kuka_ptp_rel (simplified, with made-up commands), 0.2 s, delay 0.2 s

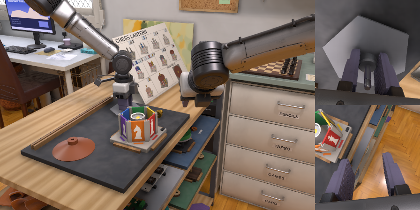R joints 55 36 -124 122 -15 -57 88, 302 -69 208, 50 46 -74, 68 -73 0, 44. L joints 42 40 -95 73 58 -47 -22, 413 300 41, -1 0 -100, 94 35 -1, 24. Torso joints 672. Base. Camera -287 -407 513, 71 56 -43, 61 -79 -2

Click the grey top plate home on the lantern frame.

R: PTP_REL {A1 0.08, A2 0.02, A3 0.01, A4 0.11, A5 0.08, A6 -0.05, A7 -0.04}
L: PTP_REL {A1 2.10, A2 0.65, A3 -1.14, A4 4.25, A5 -0.35, A6 -2.44, A7 -2.30}
L: GRIP(0.0)
